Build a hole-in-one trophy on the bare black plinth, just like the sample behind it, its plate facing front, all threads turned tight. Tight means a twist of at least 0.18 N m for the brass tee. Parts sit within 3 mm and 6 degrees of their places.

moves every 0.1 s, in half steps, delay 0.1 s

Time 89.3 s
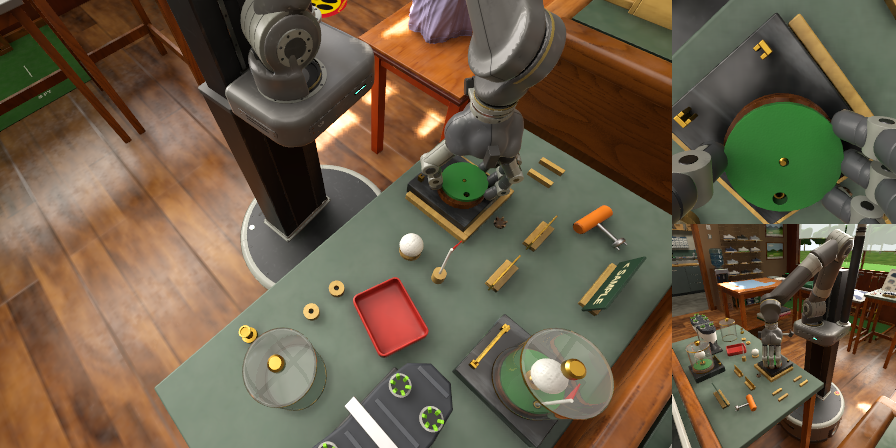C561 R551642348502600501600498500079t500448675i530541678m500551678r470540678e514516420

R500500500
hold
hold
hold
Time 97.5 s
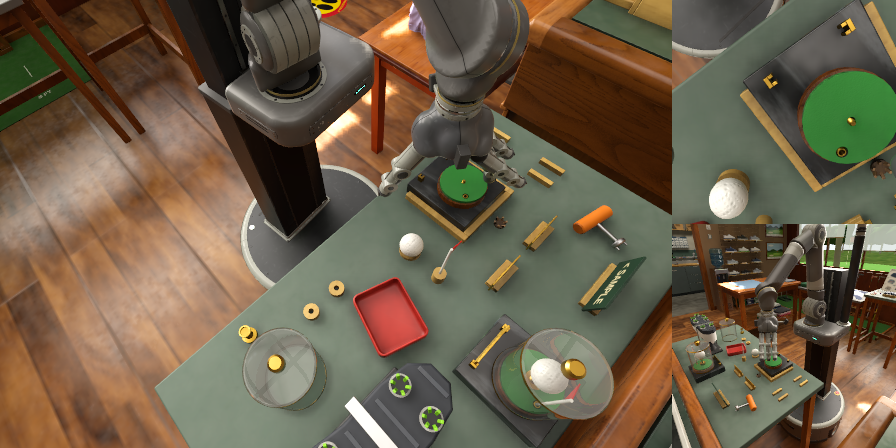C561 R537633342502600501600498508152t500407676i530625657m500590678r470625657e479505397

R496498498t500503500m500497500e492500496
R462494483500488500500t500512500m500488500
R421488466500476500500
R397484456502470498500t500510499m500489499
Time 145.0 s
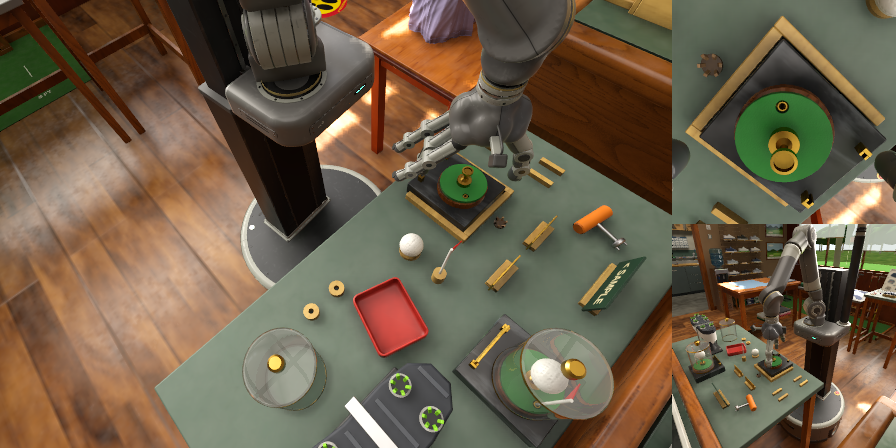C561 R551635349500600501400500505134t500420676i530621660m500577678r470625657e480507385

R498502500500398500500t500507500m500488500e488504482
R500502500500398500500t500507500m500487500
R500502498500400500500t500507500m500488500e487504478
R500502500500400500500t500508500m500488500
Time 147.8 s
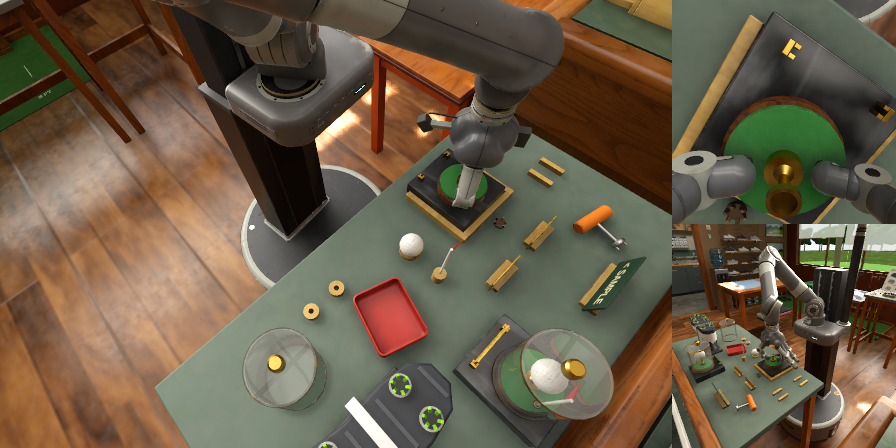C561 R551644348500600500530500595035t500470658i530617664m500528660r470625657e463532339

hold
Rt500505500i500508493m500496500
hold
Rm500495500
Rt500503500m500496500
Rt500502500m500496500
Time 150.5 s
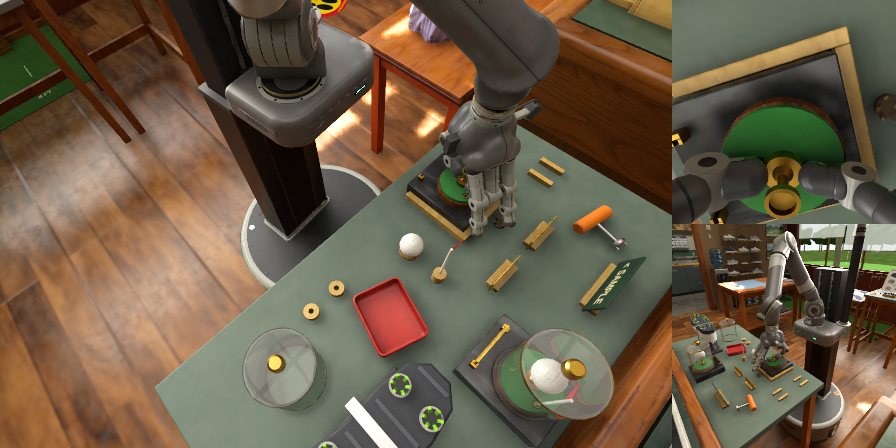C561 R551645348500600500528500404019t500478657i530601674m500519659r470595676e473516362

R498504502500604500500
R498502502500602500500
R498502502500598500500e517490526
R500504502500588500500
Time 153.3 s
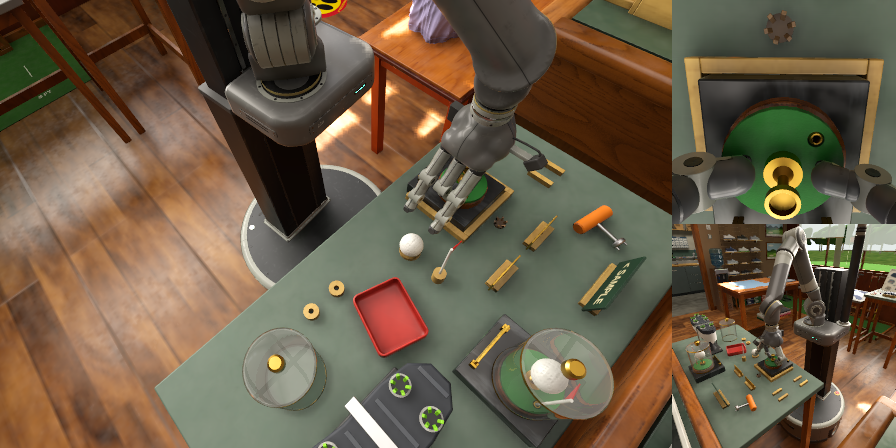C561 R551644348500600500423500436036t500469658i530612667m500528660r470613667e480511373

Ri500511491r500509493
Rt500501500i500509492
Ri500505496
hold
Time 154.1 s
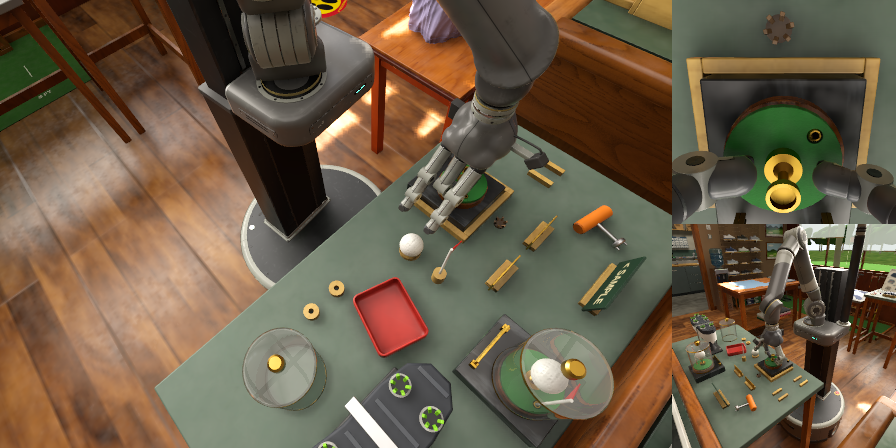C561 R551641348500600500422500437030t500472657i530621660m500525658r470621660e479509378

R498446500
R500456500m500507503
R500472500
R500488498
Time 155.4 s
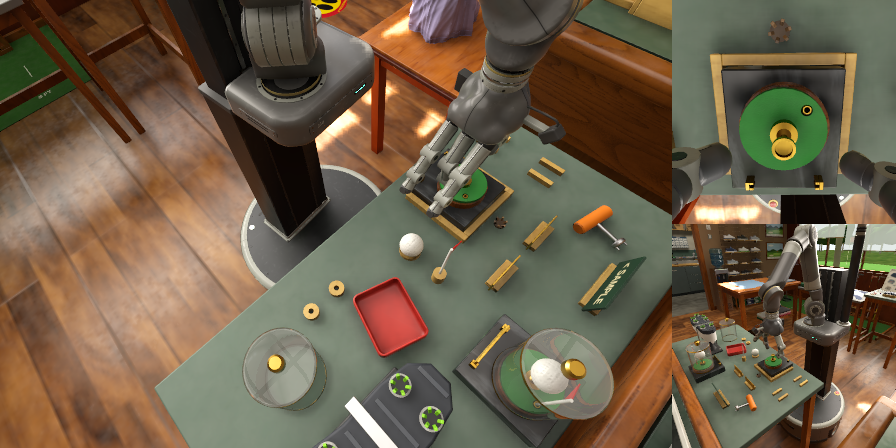C561 R551629348500600500422500438116t500431679i530625657m500571680r470625657e477506387

Rt500484496m500512498
hold
hold
Rt500497499 B497500500
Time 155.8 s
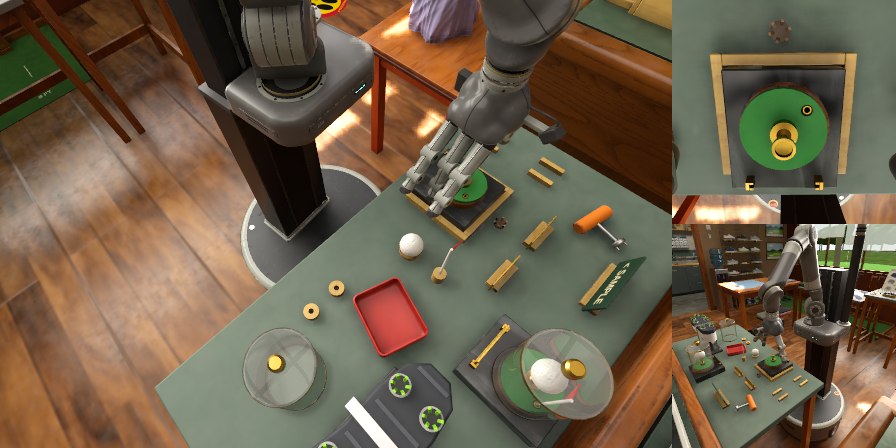C561 R551629348500600500422500438152t500409676i530625657m500590678r470625657e477506387

B488500500
Rt500499500 B474500500
B461500500
R498498504 B451500500
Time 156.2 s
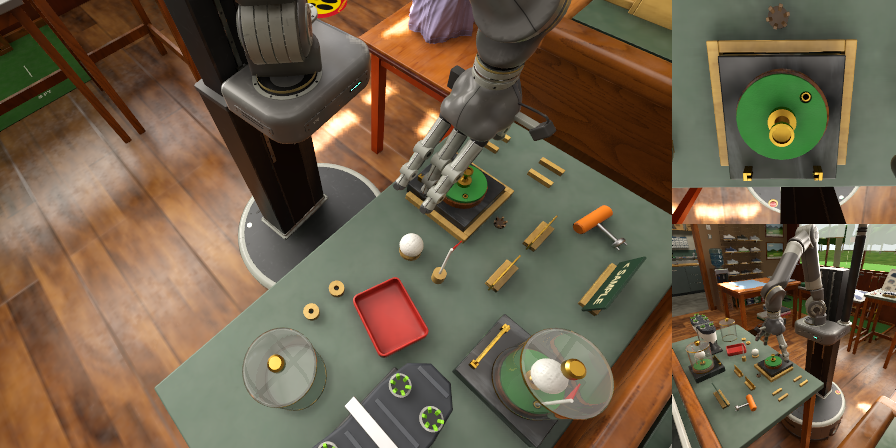C561 R545630354500600500422500438152t500407676i530625657m500591678r470625657e470506394

B445500500
B442500499
B443500499
B448500500
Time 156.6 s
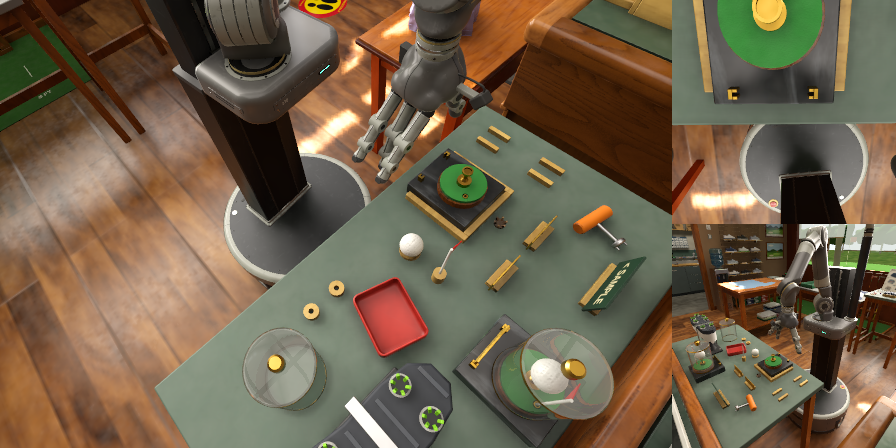C561 R529630368500600500422500438152t500407676i530625657m500591678r470625657e456506407

B457500500
B468500500
B482500500
hold
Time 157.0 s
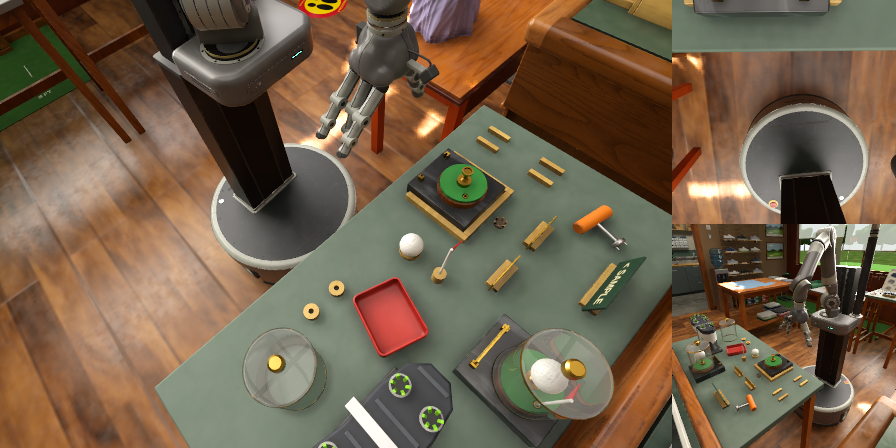C561 R514629382500600500422500438152t500407676i530625657m500591678r470625657e441506420

hold
hold
hold
hold
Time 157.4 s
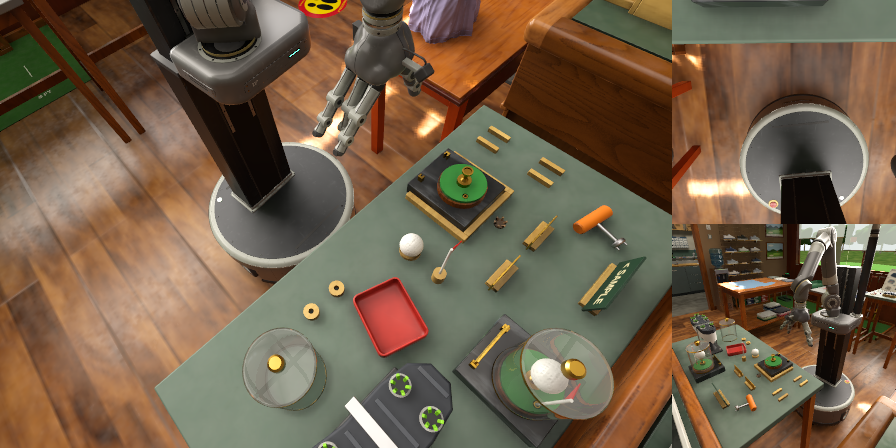C561 R513630382500600500422500438152t500407676i530625657m500591678r470625657e440506421

hold
hold
hold
hold
R500498500e500508512
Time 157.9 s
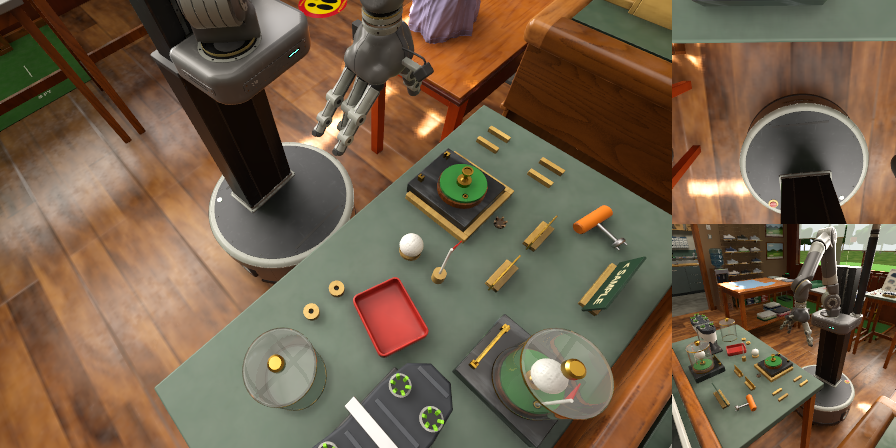C561 R513629382500600500422500438152t500407676i530625657m500591678r470625657e440506421

Re500514518
Re500514516
Re500514516
Re500518518
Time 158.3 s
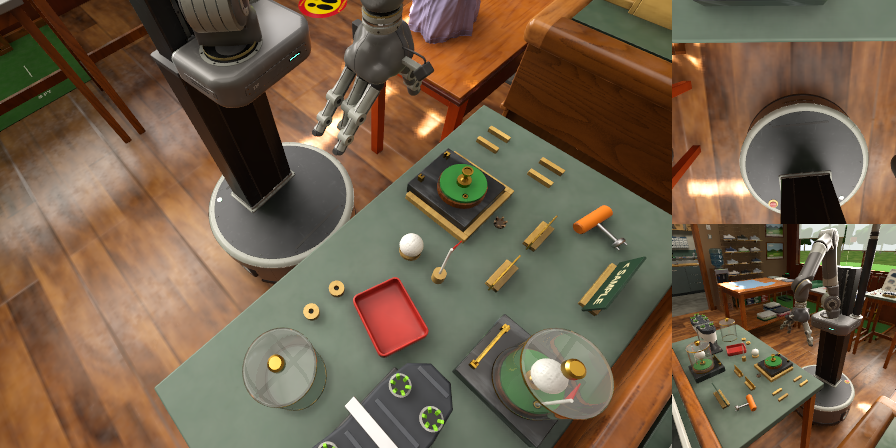C561 R513629382500600500422500438152t500407676i530625657m500591678r470625657e440509425

Re500520520
Re499522522
Re501526524
Re501528526
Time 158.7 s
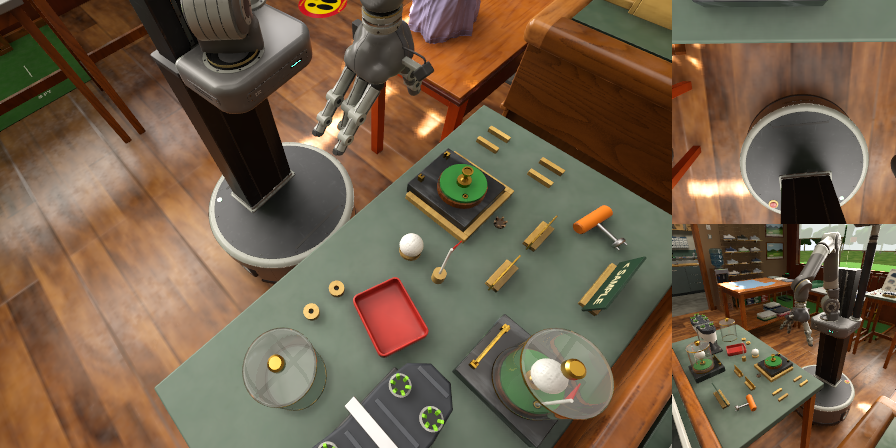C561 R513629382500600500422500438152t500407676i530625657m500591678r470625657e440513429

Re501530528
Re501534528
Re501536528
Re501538526
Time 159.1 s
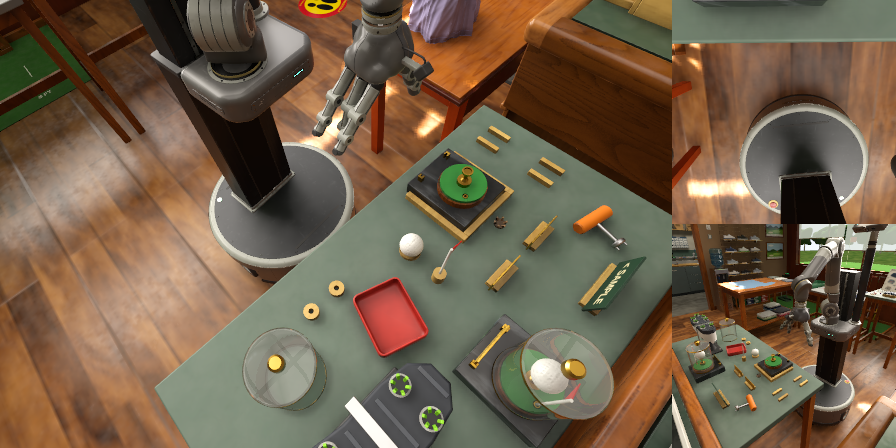C561 R513629382500600500422500438152t500407676i530625657m500591678r470625657e440520435

Re503540524
Re503540524
Re502540520
Re502540518
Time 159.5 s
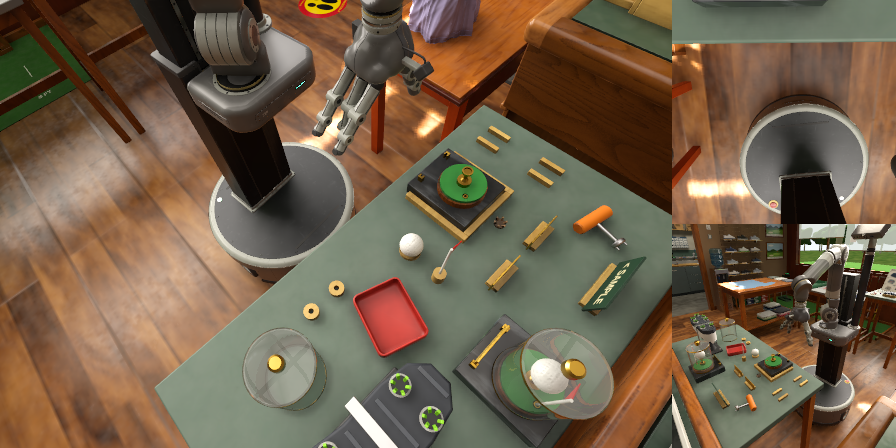C561 R513629382500600500422500438152t500407676i530625657m500591678r470625657e441528442

Re502540516
Re502540514
Re502540512
Re500540510
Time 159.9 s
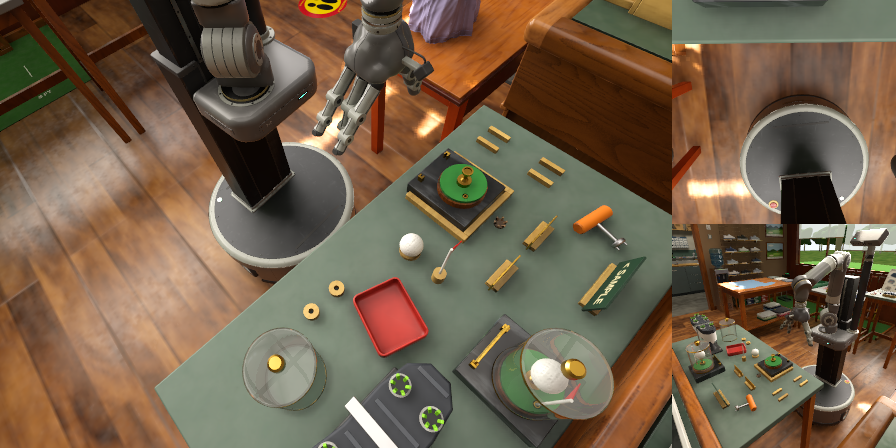C561 R513629382500600500422500438152t500407676i530625657m500591678r470625657e441537446

Re500540508
Re500540506
Re500540506
Re500540504
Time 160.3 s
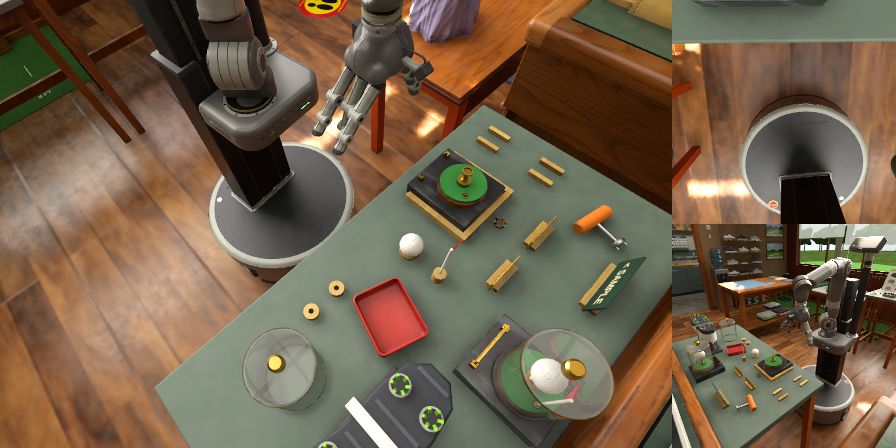C561 R513629382500600500422500438152t500407676i530625657m500591678r470625657e441546449

Re500540502
Re500540500
Re500540500
Re500540498
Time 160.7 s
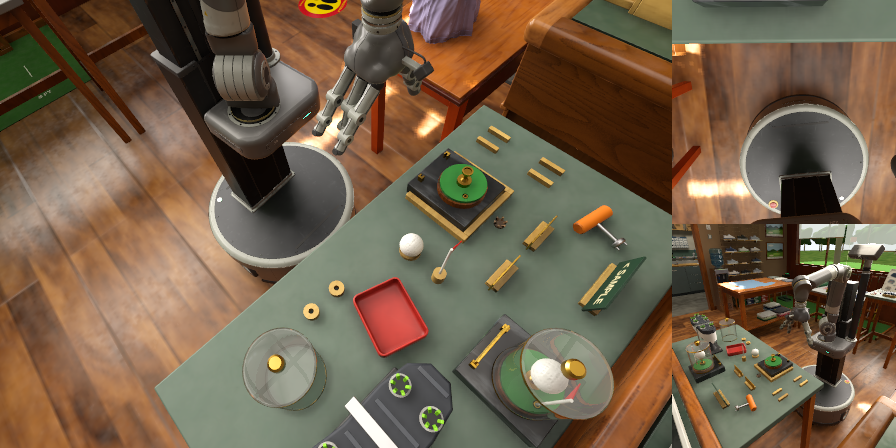C561 R513629382500600500422500438152t500407676i530625657m500591678r470625657e441556450

Re500540496
Re500540494
Re500540494
Re498540492
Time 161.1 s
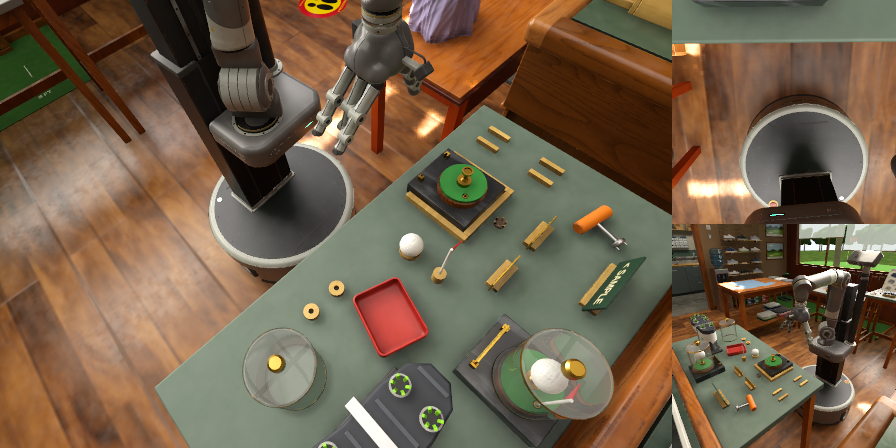C561 R513629382500600500422500438152t500407676i530625657m500591678r470625657e441567450

Re498536490
Re498530492
Re500526492
R500502500e500522492
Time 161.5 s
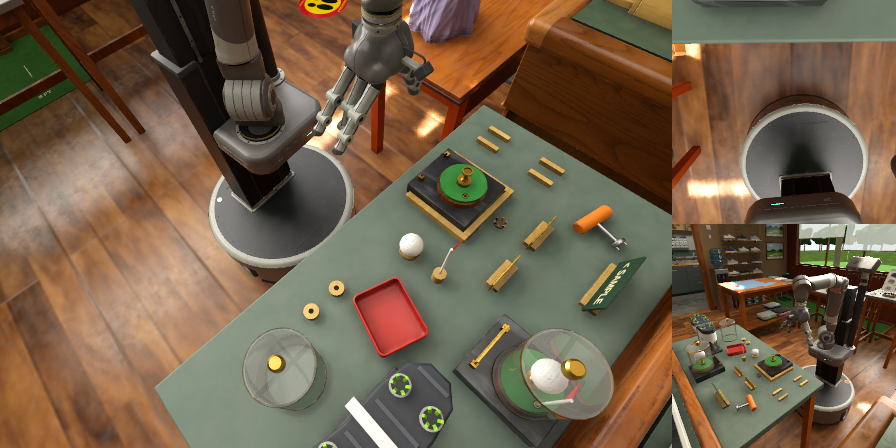C561 R513629382500600500422500438152t500407676i530625657m500591678r470625657e441573449

Re498520492
Re498516494
R500502500e500514494
Re500512496
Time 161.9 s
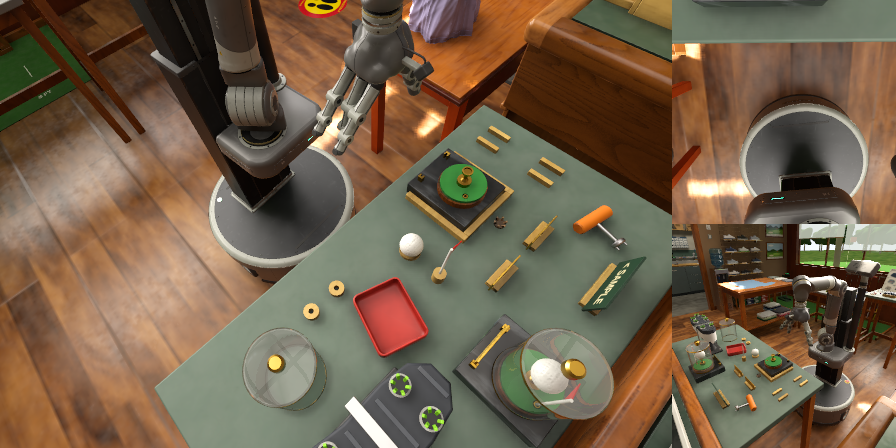C561 R513629382500600500422500438152t500407676i530625657m500591678r470625657e441577447

hold
hold
hold
hold
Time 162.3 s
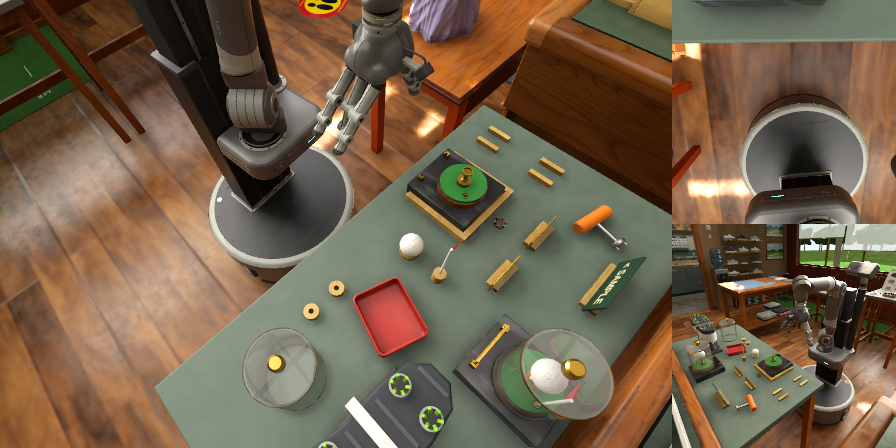C561 R513629382500600500422500438152t500407676i530625657m500591678r470625657e441579447

R514500484500492500500
R527496467498482498500
R533494461498466498500
R535488467496452496500t500505500m500496500
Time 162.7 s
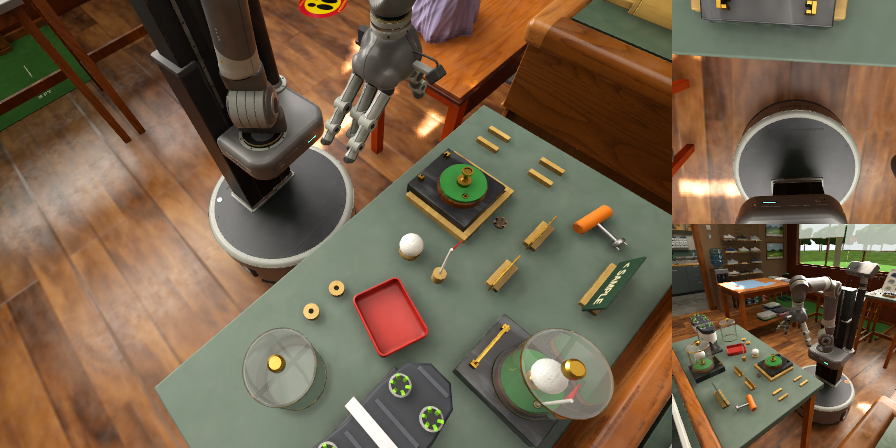C561 R517629377501600499429500430152t500407676i530625657m500591678r470625657e440578440

R535484467494444496500t500512500m500488500
R533482469492440496500t500512500m500488500
R531482469492440496500t500511500m500489500e503514450
R529480469490440496500t500508500m500489500e505516450
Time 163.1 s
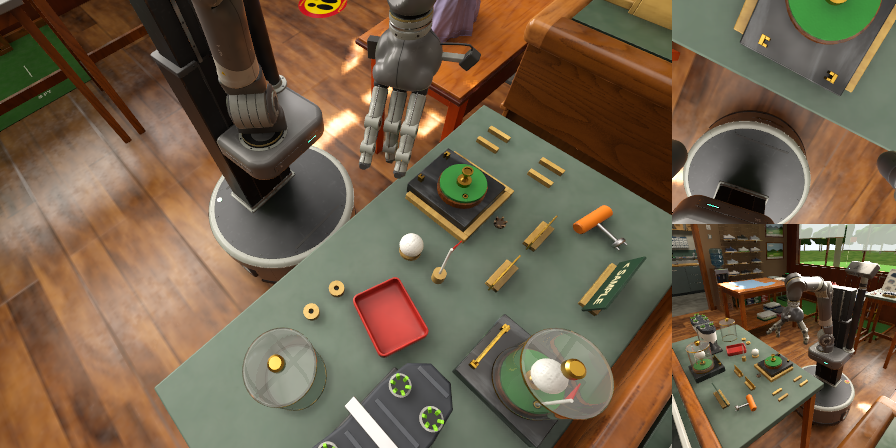C561 R526624370505600495472497404135t500419676i530625657m500577678r470625657e441581422

R529478467490440498500t500507500m500489500e507514452
R529478467490440498500t500506500m500489500e511512452
R527480467490440500500t500506500m500489500
R525480465488440500500t500507500m500489500
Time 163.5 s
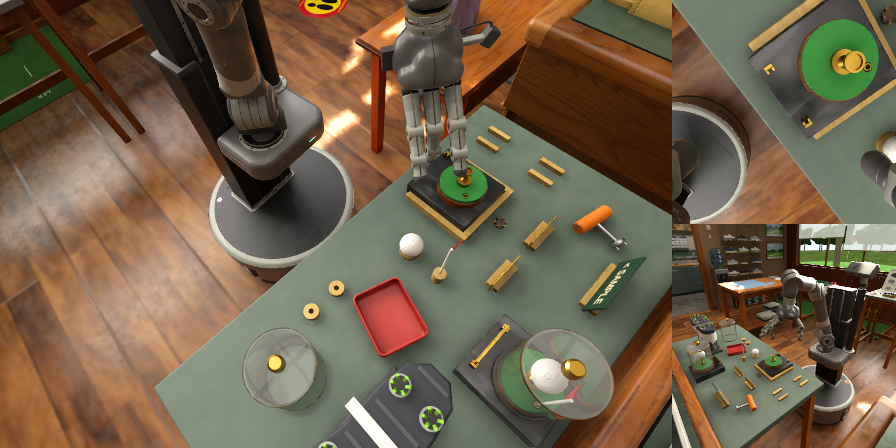C561 R532620362509599491519490402114t500427677i530625657m500565678r470625657e444584411

R527480465488440500500t500508499m500489500
R525480465488440502500t500508499m500490500
R525482463486440502500t500508500m500495500
R523482463486440502500t500509500m500497500
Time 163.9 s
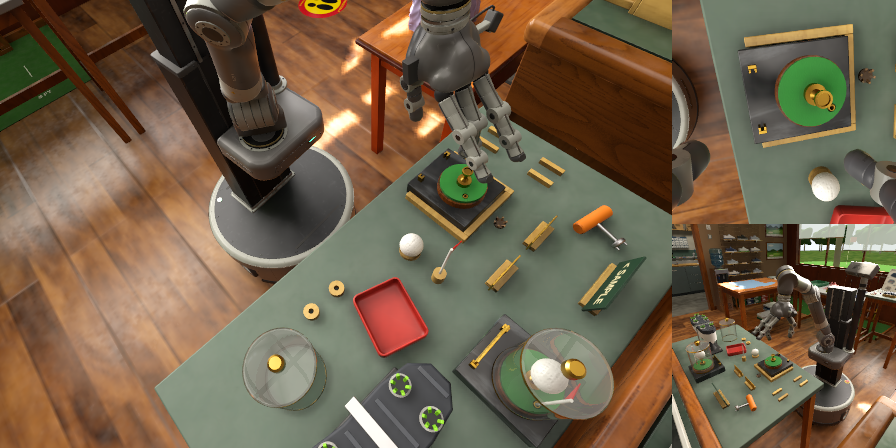C561 R538615354513598487561482423094t500435676i530625657m500553678r470625657e449588403

R523484461486442504500t500509500
R523488459484442504500t500501500
R521490458484440504500t500504500i500497503m500486499r500497503
R519490458484440506500t500501500i500500501m500499500r500499500e527522473
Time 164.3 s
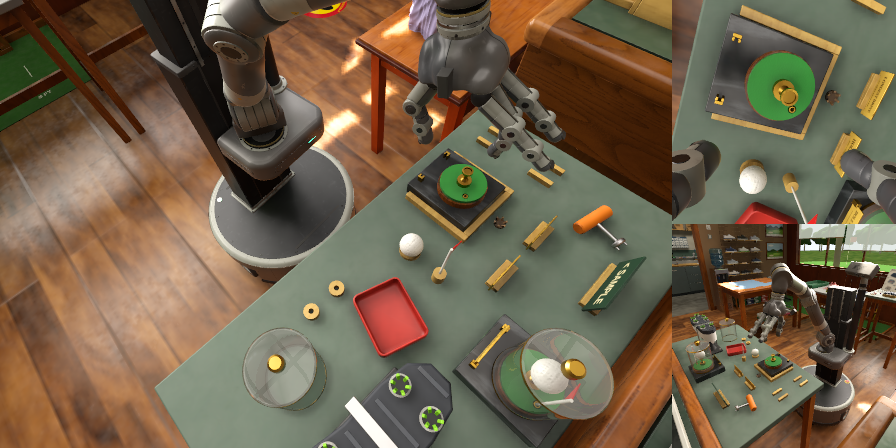C561 R543612346517597484587477456088t500441676i530625657m500552678r470625657e454591399

R521494456482442506500t500504500e527522473
R521498454482442506500t500504500i500501499
R519502456482442508500r500503497
R519508456480442508500
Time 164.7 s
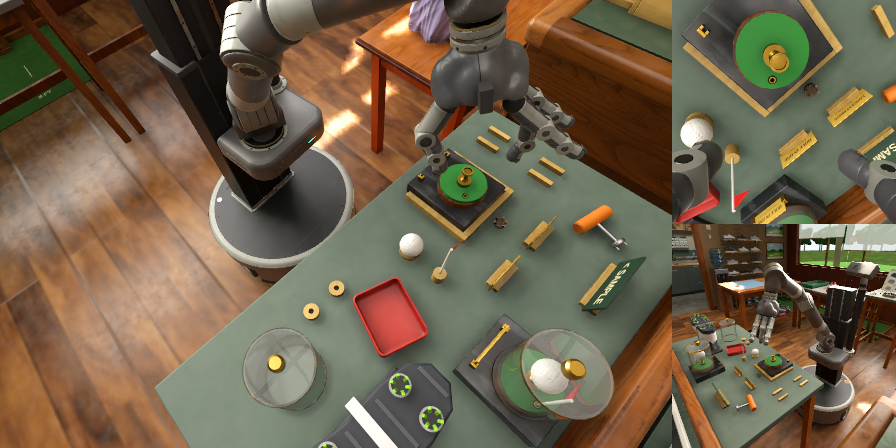C561 R547611336521596480598479503083t500444676i530623658m500551678r470619662e460596393

R515512456480442508500i500502498
R513514456480444508500
R517524454480444510500
R517534450480446510500
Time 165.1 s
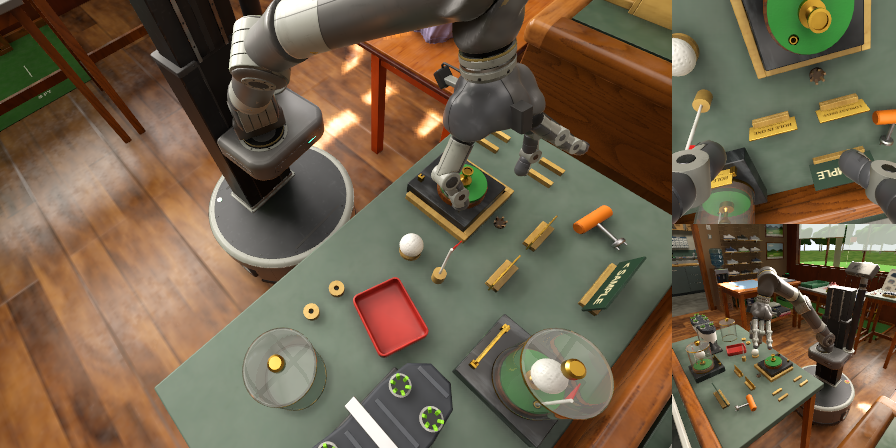C561 R551614326525594476587489548082t500445676i530623659m500551678r470620661e463600389

R521554442486464506500r500505496
R521572438492484502500e497532458
R523580445496494500500e493532458
R519574458e493526466
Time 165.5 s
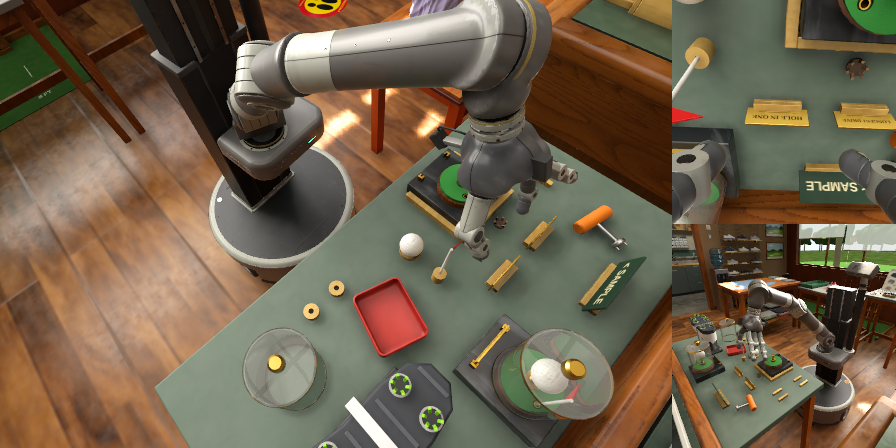C561 R557630312526593474573498568082t500445676i530623659m500551678r470624658e464607380

R517556476
R510538484
R504518494
R502506500
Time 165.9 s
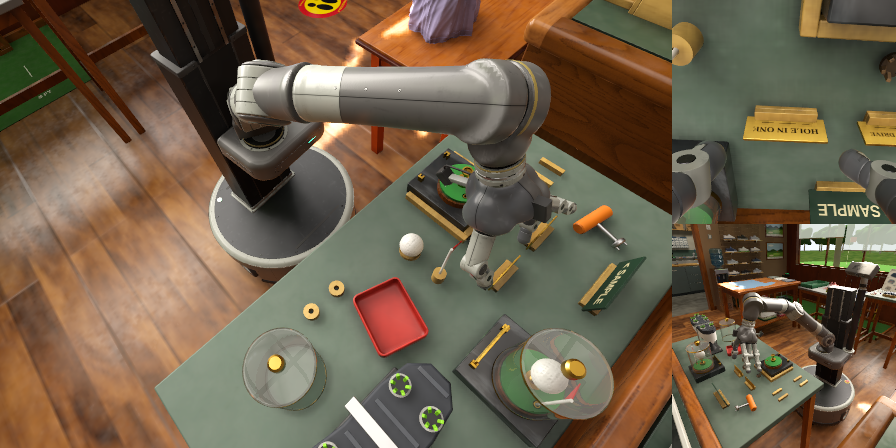C561 R559640308527593474573498568082t500445676i530623659m500551678r470625657e463610376

hold
hold
R504512496
R508526492
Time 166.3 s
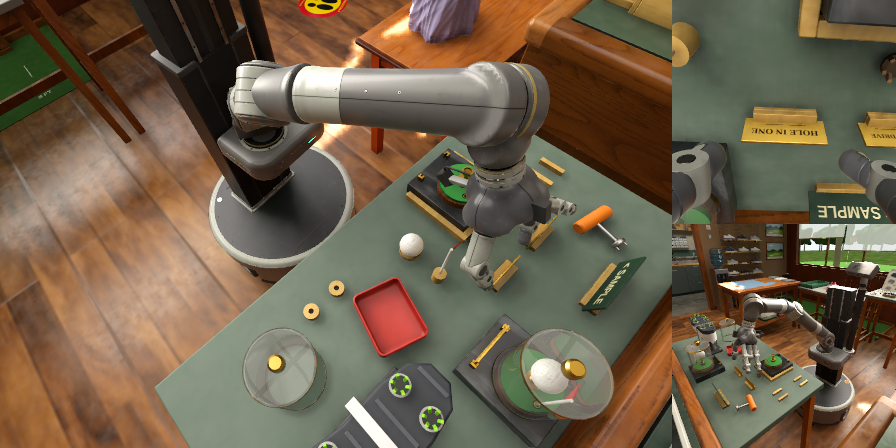C561 R560641308527593474573498568082t500445676i530623659m500551678r470625657e463611376

R510532490
R508526492
R506522496
R504518496
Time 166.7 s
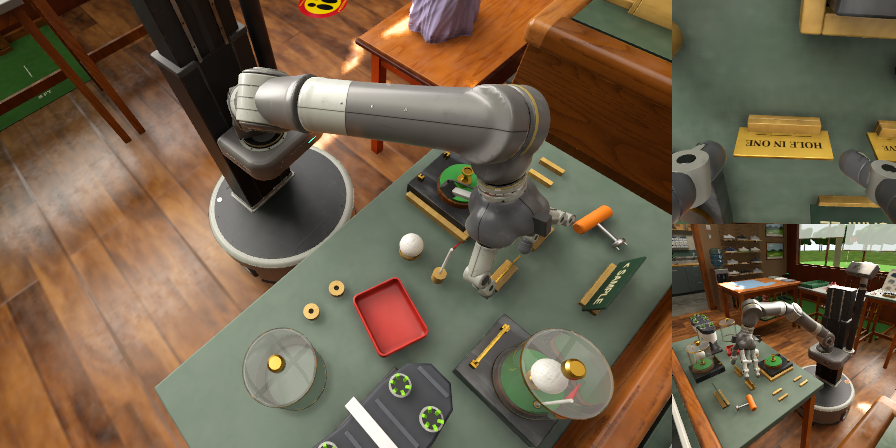C561 R562646307527593474573498568082t500445676i530623659m500551678r470625657e463612375

R502508496
hold
hold
Rt500504500i500502498m500496500
Rt500511500m500489500
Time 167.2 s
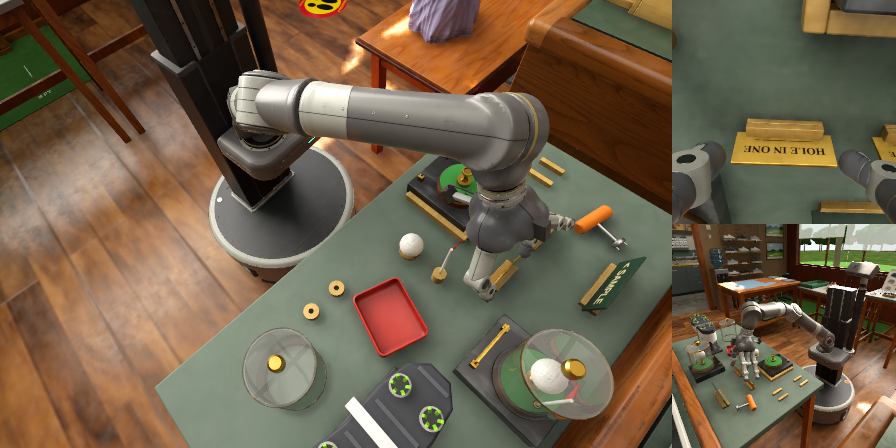C561 R562648306527593474573498568082t500446676i530623659m500551678r470625657e463613374

Rt500502500m500499500
Rt500504499i500501499m500494499r500499501
Rt500507499i500498501m500488498r500495504
Rt500512498i500494505m500480496r500493506
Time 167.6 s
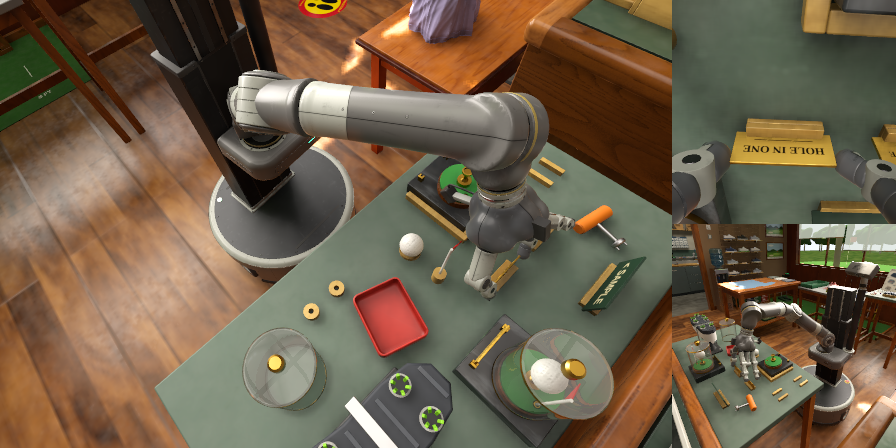C561 R562648306527593474573498568073t500450676i530621660m500547678r470625657e463613374

Ri500492506m500482497r500493506
Rt500514498i500494505m500481497r500492506
Ri500495503r500492506
Ri500498501r500492506
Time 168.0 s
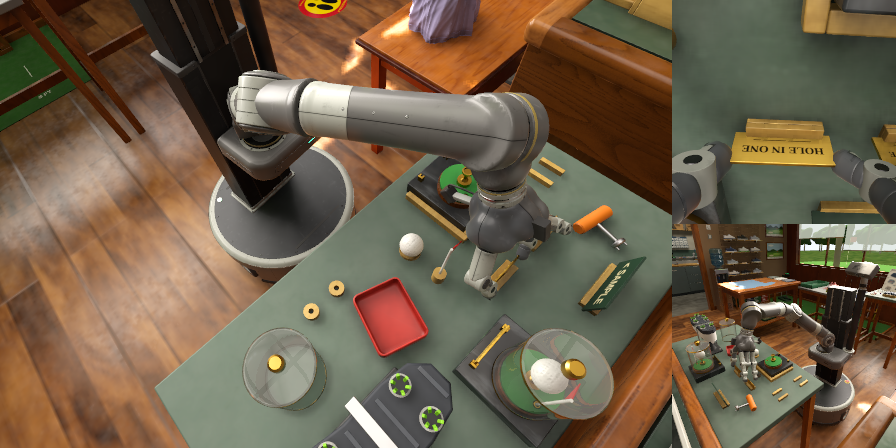C561 R562648306527593474573498568070t500451676i530610669m500545678r470614666e463613374

Ri500498501r500492505
R500498500i500494503r500492505
R500486502
R500470504i500494504r500494504
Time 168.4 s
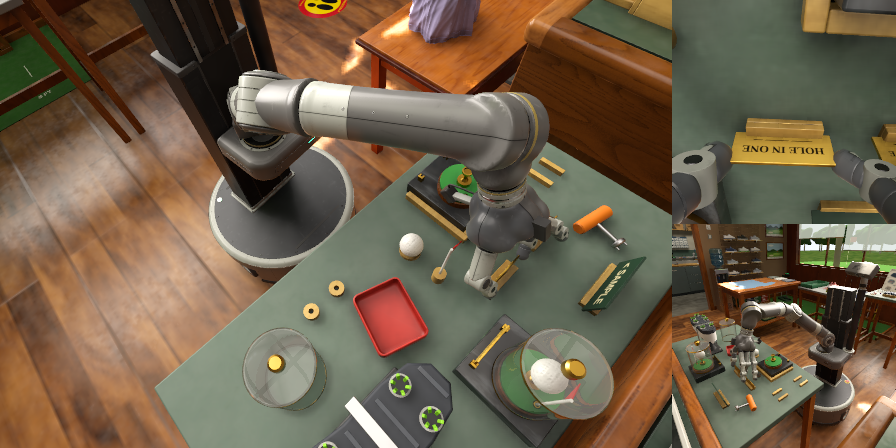C561 R562648306527593474573498568070t500451676i530606671m500545678r470606671e463613374

R504458514i500493503r500494503
R507452530
R505448554i500498501r500499500
R498448576i500496501r500498501e477462529
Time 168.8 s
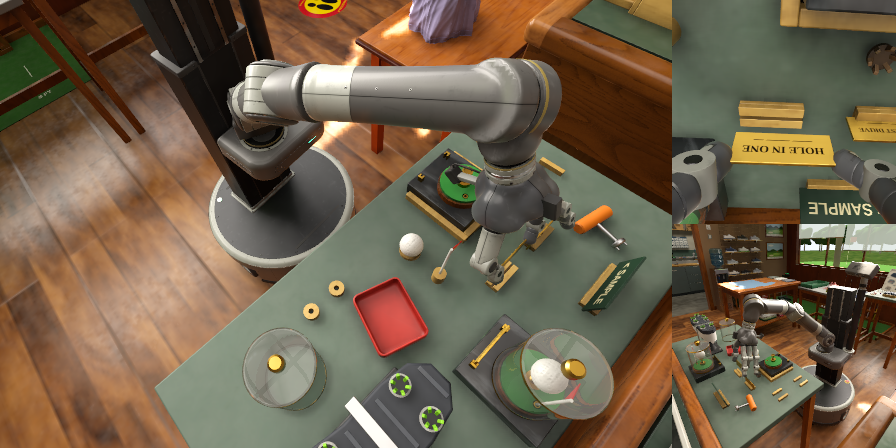C561 R563637313527593474573498568070t500451676i530598675m500545678r470599674e466609379

R488452588r500497501e463456531
R480458592502500502500e457454535
R474462595
R466470595r500498501
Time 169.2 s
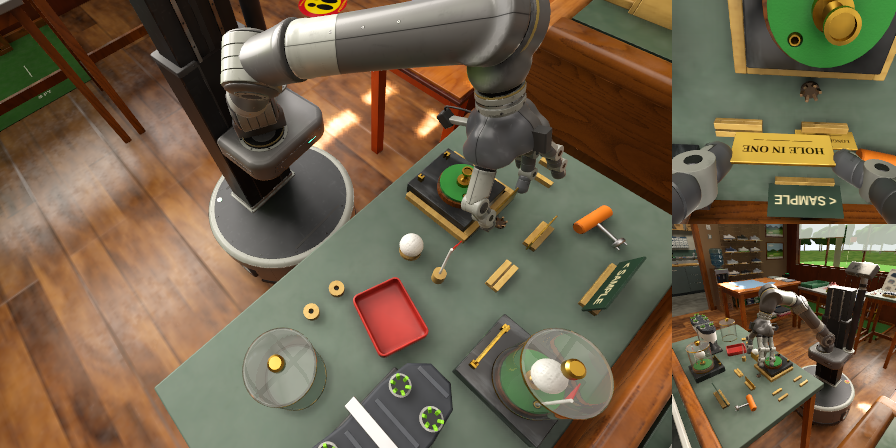C561 R560628331527593474574498568070t500451676i530594676m500545678r470596676e459601385

R456478593
R452486589504500502500
R452500573
R457512557
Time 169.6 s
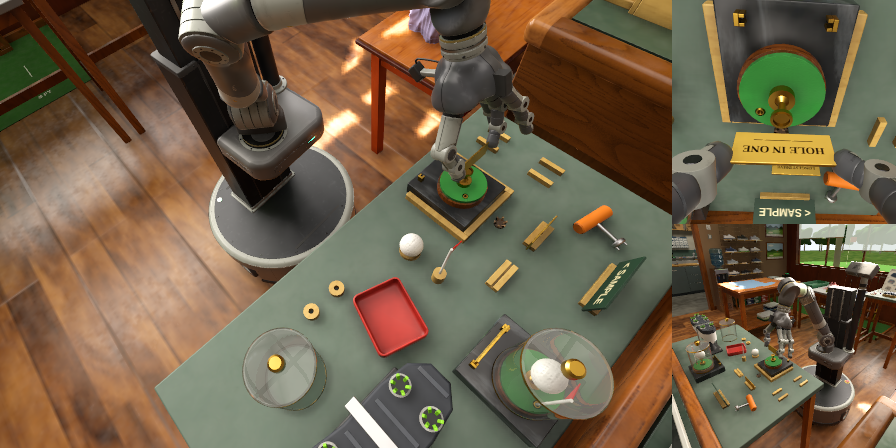C561 R550624351526593474574498568070t500452675i530594676m500545678r470595676e444590397

R457518547
R459532539
R465546527
R478546513
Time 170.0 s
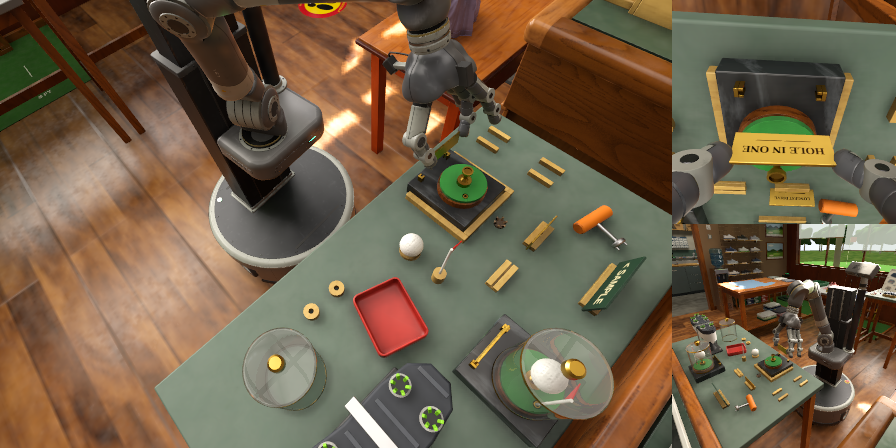C561 R540632361526593474574498568070t500452675i530594676m500545678r470595676e430584409

R490536504e490500504
R498518500e500500502
Re502500500
hold
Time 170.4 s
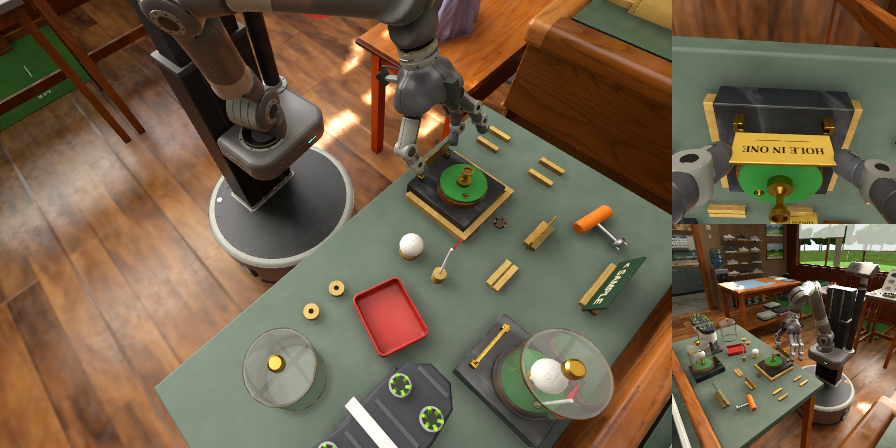C561 R539636362526593475574498568070t500452675i530594676m500545678r470595676e428584410

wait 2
R500502500502500500500
R502508498504500502500
R502510498
R502510500
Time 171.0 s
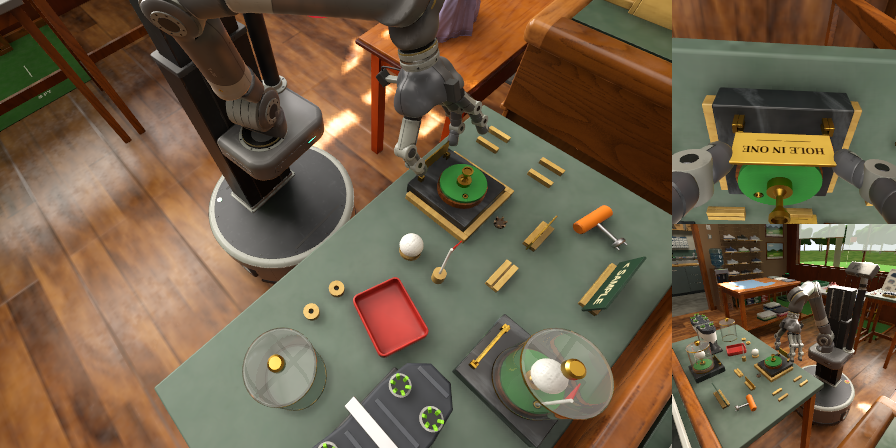C561 R539637361525594477574497568070t500452675i530594676m500545678r470595676e429584409

R500510500
R500510500
R500510500
R500510500
